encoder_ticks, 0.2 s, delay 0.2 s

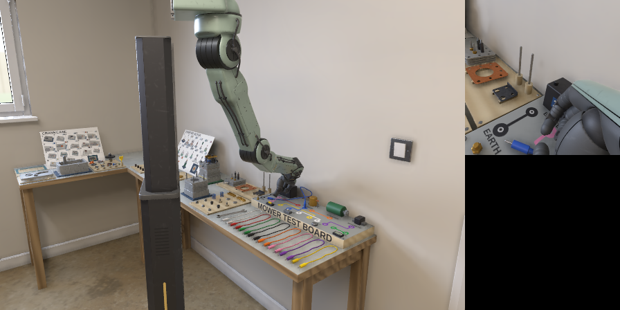R joints -41 24 50 42 -49 -30, 438 502 58, -36 23 -90, 53 85 0, 5, tips 22 39 129, 24 73 131, 8 52 89, -14 48 80. Torso joints 840. Base. Camera -58 -1091 671, 16 96 -23, 99 -16 0
1585,2320,2613,2525,1494,1706,5,22,39,129,24,73,131,8,52,89,-14,48,80,840,0,0,2048

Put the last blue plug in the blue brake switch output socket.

1588,2334,2553,2556,1521,1655,5,22,38,129,24,73,131,8,52,89,-14,48,79,840,0,0,2048
